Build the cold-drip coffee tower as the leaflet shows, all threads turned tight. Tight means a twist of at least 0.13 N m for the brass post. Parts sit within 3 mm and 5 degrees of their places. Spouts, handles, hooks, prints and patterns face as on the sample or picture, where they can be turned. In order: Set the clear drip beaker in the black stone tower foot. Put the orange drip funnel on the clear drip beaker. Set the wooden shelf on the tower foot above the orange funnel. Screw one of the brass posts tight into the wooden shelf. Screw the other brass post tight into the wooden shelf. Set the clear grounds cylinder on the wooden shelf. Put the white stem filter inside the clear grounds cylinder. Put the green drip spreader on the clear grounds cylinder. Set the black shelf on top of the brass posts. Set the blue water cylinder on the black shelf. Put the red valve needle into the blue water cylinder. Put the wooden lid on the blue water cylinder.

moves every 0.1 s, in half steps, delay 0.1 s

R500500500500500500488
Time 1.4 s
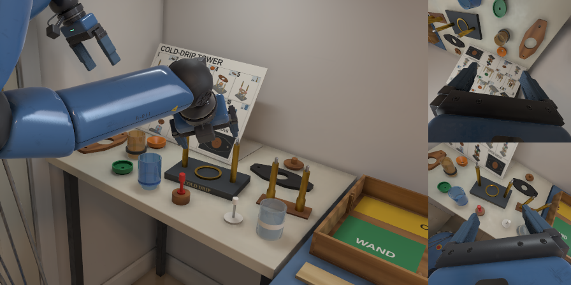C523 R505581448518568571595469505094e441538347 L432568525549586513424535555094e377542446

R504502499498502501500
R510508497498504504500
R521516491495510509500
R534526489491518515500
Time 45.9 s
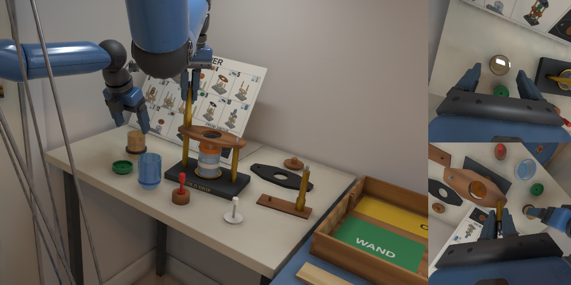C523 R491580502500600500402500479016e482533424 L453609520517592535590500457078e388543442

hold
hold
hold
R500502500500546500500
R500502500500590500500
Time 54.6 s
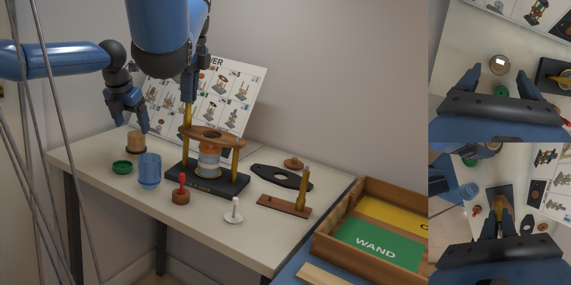C523 R491580502500600500551500586015e482533424 L453609520517592535590500457078e388543442

R503500500500604500500
R502500499500602500500
R502500499500596500510
R502500499500560500508
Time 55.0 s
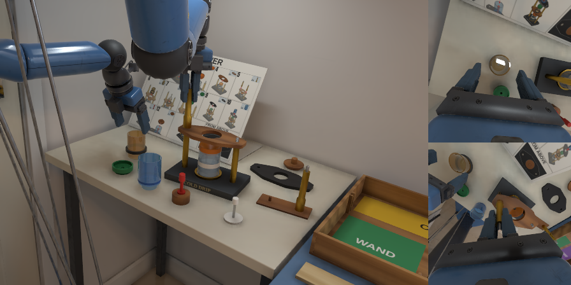C523 R491581502500600500599500517015e482533424 L453609520517592535590500457078e388543442

hold
hold
R502500499500500500500
hold
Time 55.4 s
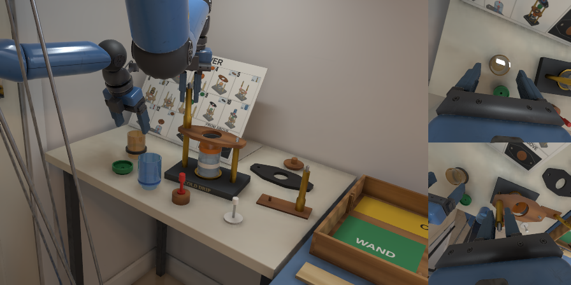C523 R491581502500600500600500508023e482533424 L453609520517592535590500457078e388543442

R500498500500494500500
R500498500500456500500
R498500501500418500500
R499500498500400500500
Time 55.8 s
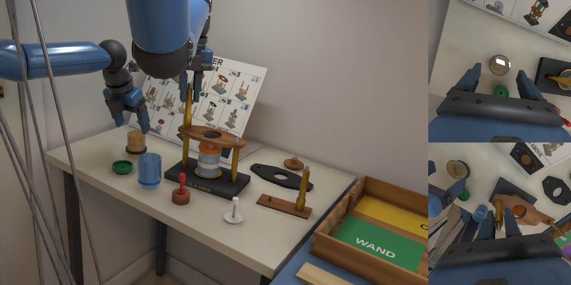C523 R491581502500600500592500539023e482533424 L453609520517592535590500457078e388543442

R499498498500398500500
R500500500500398500500
R500500500500396500500
R500500500500396500500
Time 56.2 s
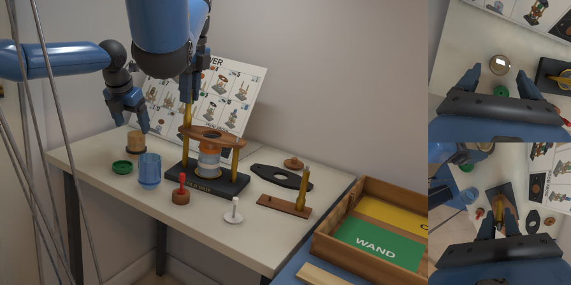C523 R491581502500600500548500588023e482533424 L453609520517592535590500457078e388543442

R500500500500396500500
R500500500500398500500
R500498500500398500500
R500498500500398500500
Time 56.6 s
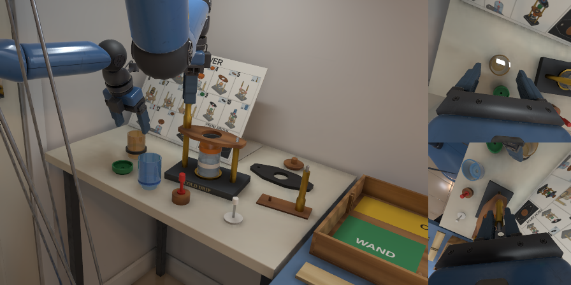C523 R491580502500600500462500593023e482533424 L453609520517592535590500457078e388543442

R500500500500398500500
R499500498500396500500
R499500498500396500500
R500500500500396500500
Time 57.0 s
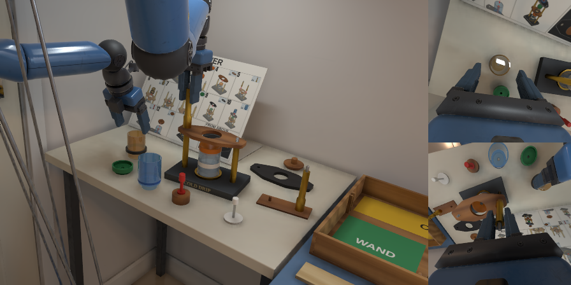C523 R491581502500600500408500539023e482533423 L453609520517592535590500457078e388543442

R500500500499398498500
R500498500499398498500
R500498500500396500500
R500500500500396500500
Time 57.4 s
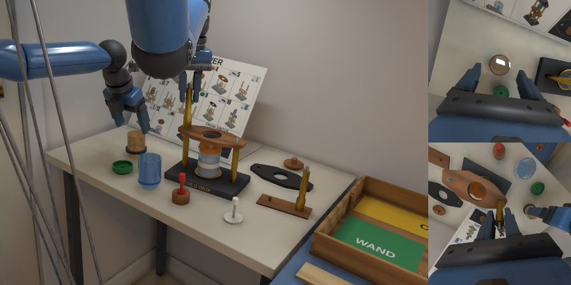C523 R491580502500600500407500463023e482533424 L453609520517592535590500457078e388543442

R500500500500398500500
R500500500500398500500
R500498500500398500500
R499500498500396500500
